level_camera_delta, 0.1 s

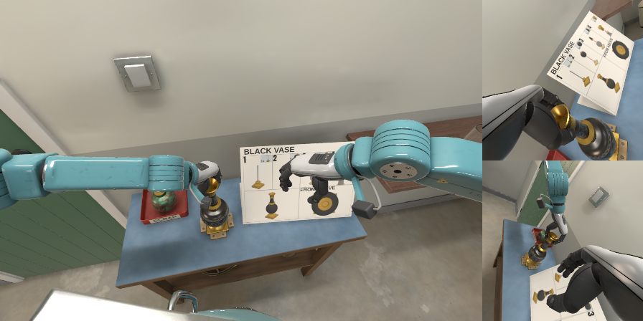R 135 409 259, 0 100 0, -78 0 63, 46, tips 15 17 124, 24 77 125, 6 78 126. L -91 518 335, -1 100 0, -42 0 -91, 25, tips 16 -26 123, 24 -66 125, 5 -67 125. Base. Camera 1493, 0 75 66, 100 0 0

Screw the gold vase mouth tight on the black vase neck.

R500500500500500500501t500501500i500500500m500500500 L500500499499548499485t502470488i497520493m500518492 B500500500
